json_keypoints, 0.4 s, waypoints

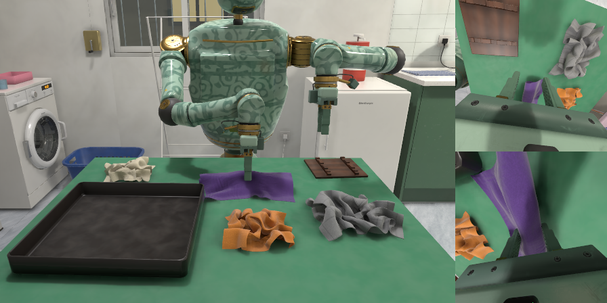R 505 48 42, 20 -1 -98, -98 -3 -19, 42. L 457 267 173, 17 0 -99, 99 0 17, 46. Base. Camera 1461 57 479, -93 -7 -36, -7 100 -1
{"right": {"points": [481.4, 48.7, 160.1, 535.2, 48.9, 48.5, 474.4, 46.8, 36.4]}, "left": {"points": [436.4, 267.0, 290.9, 489.5, 266.9, 178.3, 424.0, 266.6, 167.0]}, "base": [0.0, 0.0, 0.000]}

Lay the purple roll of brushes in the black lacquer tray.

{"right": {"points": [479.9, 48.3, 162.0, 534.4, 48.5, 51.0, 475.3, 46.4, 38.4]}, "left": {"points": [436.3, 267.1, 290.9, 489.5, 267.1, 178.3, 424.0, 266.8, 167.0]}, "base": [0.0, 0.1, 0.000]}
